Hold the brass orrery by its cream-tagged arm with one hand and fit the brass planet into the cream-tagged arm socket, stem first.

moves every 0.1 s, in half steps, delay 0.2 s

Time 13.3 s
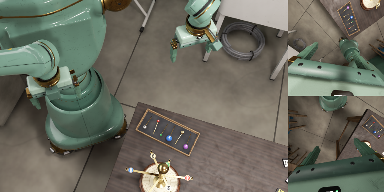C562 R437716368499600500594501533110e365666363 L538712407500600500406500467110e531653479

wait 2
R505502503500500498500
R513506505503498495500
R520512509506496491500e505508495
R530516513507494487500e507508496
R539520518508494485500e510516492 L498498501
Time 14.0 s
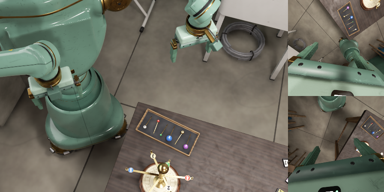C562 R439717368502600502594498534110e366667362 L538713407500600500406500467110e531653479

R546522523511494480500e513520491
R555522528516494477500e513524489
R563524536519496472500e515528487
R572522542522498468500e517530488
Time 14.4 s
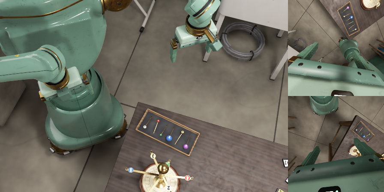C562 R448722372513599509591484537110e368670361 L538712407500600500406500467110e531653479

R577518547527500465500e513534487
R580510552532502462500e518540486
R585502557535504459500e518544486
R587494558539508458500e520548486
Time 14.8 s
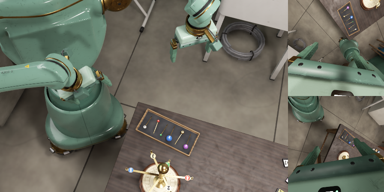C562 R463726382534590526585458533110e372676358 L538712407500600500406500467110e531653479

R589484556543514457500e517550488
R589472550547520458500e521556489
R584462543552524457500e521558491
R579458529553528457500e518558492
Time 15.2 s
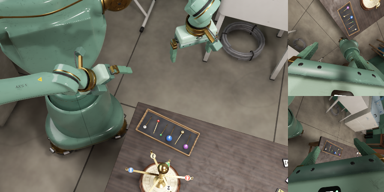C562 R482724394560566546570429511110e376685356 L538712407500600500406500467110e531653479

R575452514557532460500e519556496
R566454497558536463500e521560499
R560456480560542465500
R550464463559544469500
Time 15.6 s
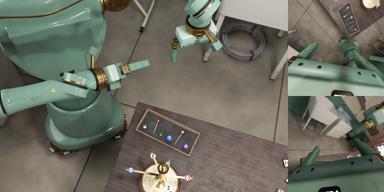C562 R498716399583527549546417467110e381696355 L538712407500600500406500467110e531653479

R541474448558546471500
R529488439557548475500
R518502432556550481500
R509516428553550484500e518556512
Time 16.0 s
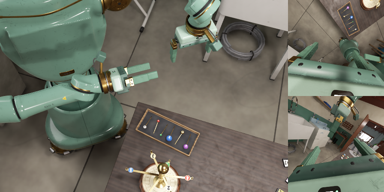C562 R509709391597492524513434426110e385709356 L538712407500600500406500467110e531653479

R499528426548550487500e517552514
R490540430543550492500e517552516
R480548436540548495500e514550518
R474554444538546497500e514548520
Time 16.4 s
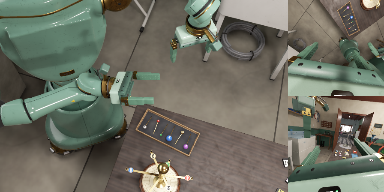C562 R510713376597481484478467408110e389721358 L538712407500600500406500467110e531653479

R470558452533544500500e514544520
R468558461528540503500e512540519
R466556469524536504500e510536519
R467550476519534505500e510532519
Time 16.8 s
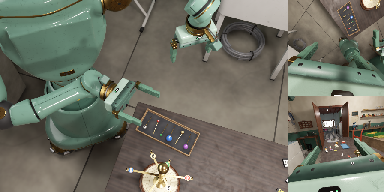C562 R505725364586488450449490414110e391730362 L538712407500600500406500467110e531653479

R467544482515530506500e508528516
R470538487513524505500e507524514
R475532492511520505500e505520512
R481524495509516504500e505516512
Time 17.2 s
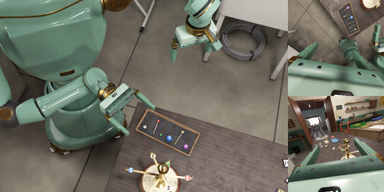C562 R499735360573499432432498427110e393737365 L538712407500600500406500467110e531653479

R484518498505512503500e504512509
R488512497503508503500e503508505
Re501504502
hold
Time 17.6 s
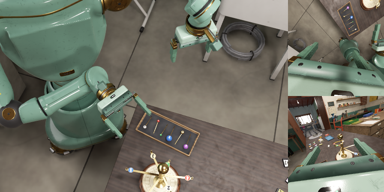C562 R495740359566505425425500434110e394740367 L538712407500600500406500467110e531653479

hold
hold
hold
R500502500500500500493 L500504498500494500492
R500504500500500500486 L501510496498488501485e511510498
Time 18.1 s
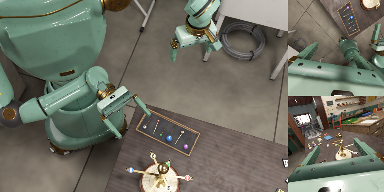C562 R495740358565506424424500435110e394741368 L538712407500600500406500467110e531653479

R500510500 L502518490495478503500e515514499
R500514498500500500493 L503526486495470505492e515518495
R500516498 L506532485495464505500e512514493
R500516498500500500494 L504534482495462505493e508510492
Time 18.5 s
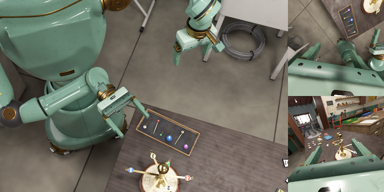C562 R495742358565506424424500435089e394741368 L538715406498600498410498456087e533654479

R502516500 L504534482495462505500
R502518499500500500493 L504536482495462505492
R500516498 L504536482494462507500
R500516498500500500493 L504534482494462507492e513514491
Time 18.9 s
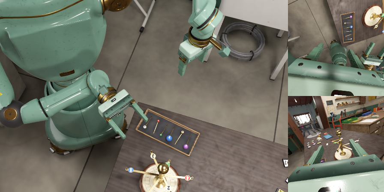C562 R495745358565505424424500435076e394742368 L540723402496600494426493433072e535657477

R500516498 L504536482496462507500e514516491
R502518499500500500493 L504536482496462507493
R502518499 L504538482496462509500
R502518499500500500493 L504536482496462509492
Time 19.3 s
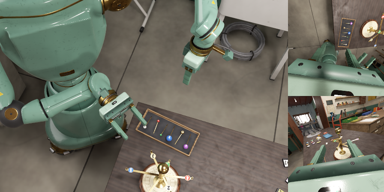C562 R496749357565505424424500435062e394743369 L541731398493599490448488416057e537659474

R503516497 L504536482496462509500e517522490
R503516497500500500493 L504538482496462509493e519526490
R503516497 L503540480496462509500e513520487
R503516497500500500493 L502538482498464510492
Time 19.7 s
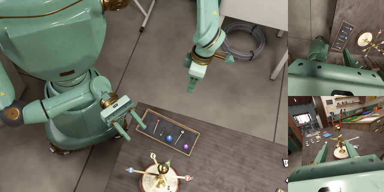C562 R496753356565505424424500435048e394744370 L542739394490598485475483405042e539661471

R503516497 L502538482497464512500
R503516497500500500495 L502538482497462512494
R503516497 L502540484497462512500
R503516495 L500540484499464512500e511518482
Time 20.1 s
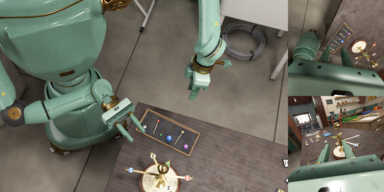C562 R497757355565505424424500435036e394745370 L543748390487597480503480402028e541664468

R503516495 L500542482499464512500e516528485
R503516495 L500542482499464512500
R503516495 L500542484499464514500
R504514493 L498540483499464514500
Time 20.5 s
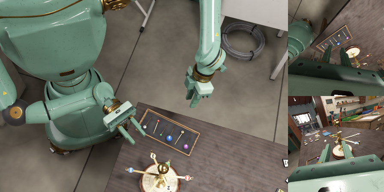C562 R498760354565506424424500435036e395746371 L543757386484596476531482407028e543668463

R506514493 L497542485499462514500e512528486
R506514493 L497542485499464514500e513532489
R508514494 L497544485501464515500e509526481
R508512492 L496544483501464515500e509530480
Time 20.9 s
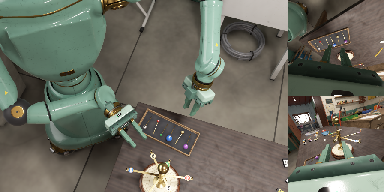C562 R499764353565505424424500435036e396746372 L543766383482594471557486419028e545673459

R507512489 L494544484500464516500e512536486
R506510491 L495544486500466516500
R506508491 L495542486501470515500
R506508493 L493540486502476511500
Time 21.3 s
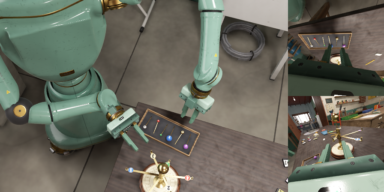C562 R501767351565506424424500435036e397746373 L542776379479592467577495436028e547680455

R505506495 L492534490501486506500
R503502497 L495526495
L497514497
hold
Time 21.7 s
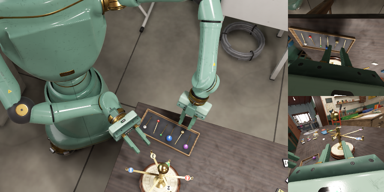C562 R503768349565506424424500435036e399746374 L541784377478591465585501448028e548685450

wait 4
L500498502
hold
hold
hold
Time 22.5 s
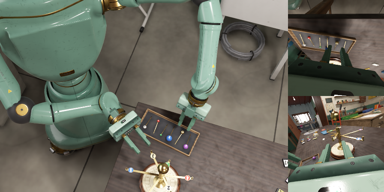C562 R503768349565506424424500435036e399746374 L541785377478591464585500448028e548686449

R507500496 L500506498500502500500
R515500487498502500500 L499514496
R526498479 L498524491498504500500
R531498473500502498500 L497530489498506500494
R530500470 L494530490
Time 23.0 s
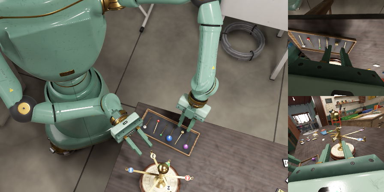C562 R505768347564505423423500436036e401746375 L540787376477591465585500447028e548687448

R523500473 L494526490
R515498481 L494516492
R509498490 L497510497
R505500497
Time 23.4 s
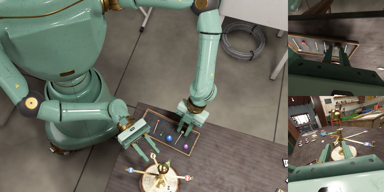C562 R511768341563505423423500437036e407743378 L540794374477591465583500445022e548692445

Re506492501 L500500500
R500498500
hold
hold
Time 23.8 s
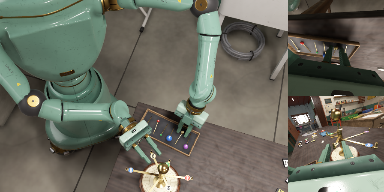C562 R512768340564505423423500436036e408742379 L539794373477591465583500445022e548693444

R500500502500500500464 L498500501500500500478
hold
L500498500
R498498500 L500498500
hold
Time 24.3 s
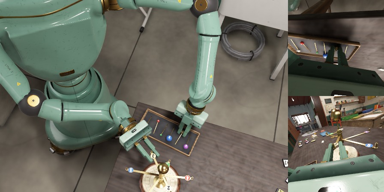C562 R512769340564505423423500436016e409741378 L539795373477591465583500445012e548693444

hold
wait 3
R498496500
hold
hold
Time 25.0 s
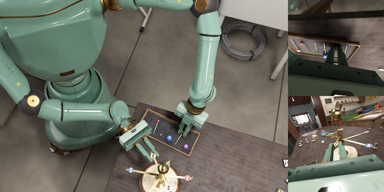C562 R512769340564505423423500436017e408741378 L539794373477591465583500445012e548693444

L500482502
L498464501498502500500
L496442499497510497500
L496430499493518494500
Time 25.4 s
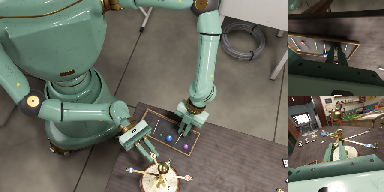C562 R512769340564505423423500436017e408741378 L539792373477590464583500445012e548692444

L494428499488526491500
L492434498486530490500
L493438496484532490500
L491440496482534488500
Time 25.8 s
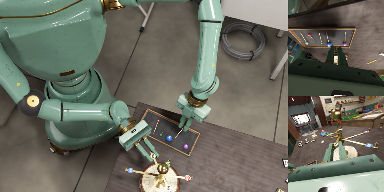C562 R512769340564505423423500436017e408741378 L538778373476589462574491434012e548685450

L489444495482534488500
L487446493483534486500
L488452491483534486500
L486454490483532486500
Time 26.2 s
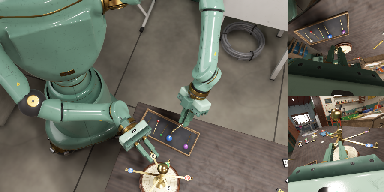C562 R512769340564505423423500436017e408741378 L537766371474586457555477420012e549684458

L486456490483532486500
L484458490483532486500
L484462490483532486500
L484464490481532485500
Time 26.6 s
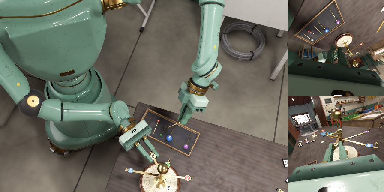C562 R512769340564505423423500436017e408741378 L534757369472584453531461413012e550683462

L484468490481530485500
L482470488481530483500
L480472487481530483500
L480474487481530483500
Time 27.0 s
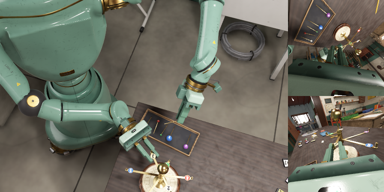C562 R512769340564505423423500436017e408741378 L531750367470580448506448415012e550685464

L482478488481530483500
L482478488479528483500
L483480486479528483500
L481482485480528481500
